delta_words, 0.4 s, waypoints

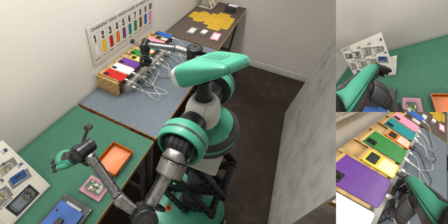R -138 898 1306, -32 91 -25, 41 37 83, 1, tips 16 35 106, 20 57 108, 6 45 62, -10 43 56, -22 42 51. L -346 812 465, 1 98 18, 100 0 -3, 96, tips 15 12 123, 21 -106 124, 4 -106 125, -13 -107 122, -28 -104 102. Base. Camera 1014, 5 72 70, 100 -6 0

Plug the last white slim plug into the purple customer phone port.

R right 4 up 1 near 1 ccw 1 close 1t504507495i500494497m500500500r500500500l501500499 L right 1
